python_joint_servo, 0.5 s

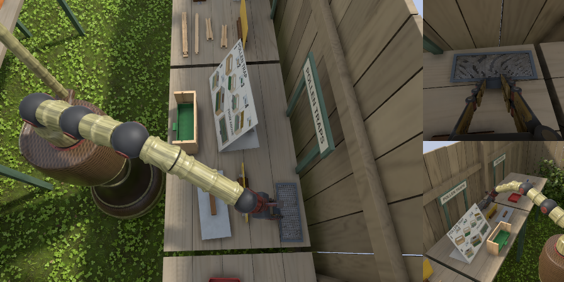R joints 24 74 -8 54 23 33 140, 928 -331 881, 52 0 -85, -1 -100 0, 39. Torso joints 245. Base. Camera 706 -480 1990, -4 39 -92, 100 0 -4
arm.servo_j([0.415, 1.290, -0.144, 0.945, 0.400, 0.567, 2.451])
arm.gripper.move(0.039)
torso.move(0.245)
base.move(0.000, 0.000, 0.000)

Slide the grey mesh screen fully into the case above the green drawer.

arm.servo_j([0.412, 1.287, -0.142, 0.949, 0.398, 0.564, 2.453])
arm.gripper.move(0.000)
